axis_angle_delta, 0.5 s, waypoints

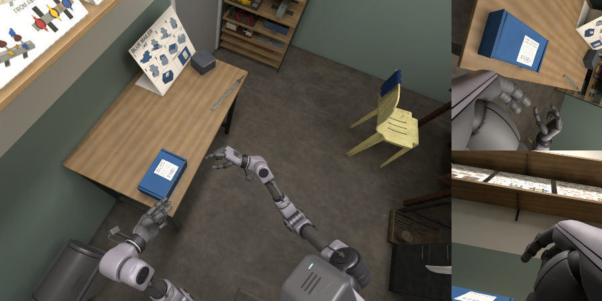R 669 -175 974, 54 73 -41, 54 7 84, 39, tips 15 9 124, 24 84 126, 5 44 74, -11 40 66, -27 37 59. L 604 97 1129, -3 -100 9, -48 10 87, 80, tips 15 1 124, 25 -94 125, 5 -94 125, -11 -40 66, -27 -37 59. Base. Camera 406 116 1940, 24 -35 -90, -68 -73 10

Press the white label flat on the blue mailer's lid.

done
